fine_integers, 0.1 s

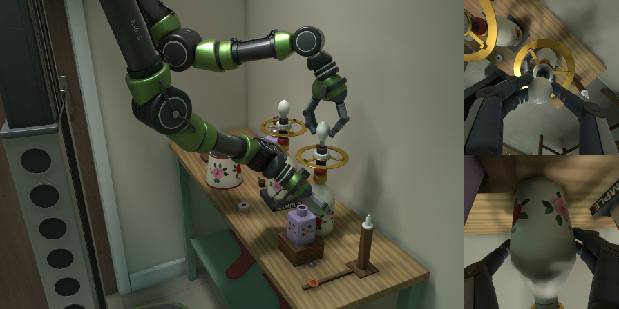R 587 -103 93, 66 17 -74, -25 97 0, 84, tips 0 -50 145, 12 51 146, -12 51 146. L 593 -101 318, -5 5 -100, 68 -73 -7, 28, tips 0 23 146, 12 -22 146, -12 -23 146. Base. Camera 100 -1099 792, 21 87 -44, 97 -25 -3
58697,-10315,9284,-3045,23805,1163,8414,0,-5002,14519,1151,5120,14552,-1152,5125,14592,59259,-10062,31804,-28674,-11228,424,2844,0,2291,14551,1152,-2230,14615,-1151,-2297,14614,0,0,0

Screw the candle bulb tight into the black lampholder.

58721,-10351,9293,-3020,23804,1211,6913,0,-2100,14220,1151,2814,14353,-1151,2693,14358,59275,-10072,30572,-28691,-11225,427,1353,0,2009,14450,1152,-1970,14532,-1151,-2044,14523,4,-14,1
